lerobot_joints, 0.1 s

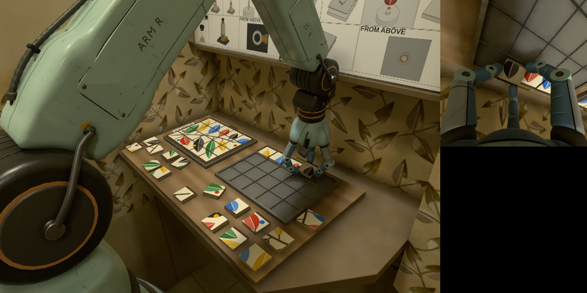R joints 12 39 98 8 30 -89, 518 -106 844, 11 2 -99, 34 94 6, 46, tips 0 -30 145, 28 15 146, -27 15 146. Torso joints 276. Base. Camera -103 -288 1294, 70 50 -51, 54 -84 -9
{"j1.pos": 12.3, "j2.pos": 38.5, "j3.pos": 98.1, "j4.pos": 8.4, "j5.pos": 30.2, "j6.pos": -89.0, "grip.pos": 32, "thumb_x.pos": 0.0, "thumb_y.pos": -29.9, "thumb_z.pos": 145.3, "index_x.pos": 27.9, "index_y.pos": 15.4, "index_z.pos": 145.7, "middle_x.pos": -27.3, "middle_y.pos": 14.8, "middle_z.pos": 145.8, "t1.pos": 275.7, "forward.pos": 0.0, "left.pos": 0.0, "turn_left.pos": 0.0}

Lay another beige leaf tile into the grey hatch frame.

{"j1.pos": 12.3, "j2.pos": 39.0, "j3.pos": 98.1, "j4.pos": 8.5, "j5.pos": 29.8, "j6.pos": -89.1, "grip.pos": 22, "thumb_x.pos": 0.0, "thumb_y.pos": -20.0, "thumb_z.pos": 141.7, "index_x.pos": 10.9, "index_y.pos": 8.3, "index_z.pos": 139.7, "middle_x.pos": -11.3, "middle_y.pos": 8.8, "middle_z.pos": 139.8, "t1.pos": 275.7, "forward.pos": 0.0, "left.pos": 0.0, "turn_left.pos": 0.0}
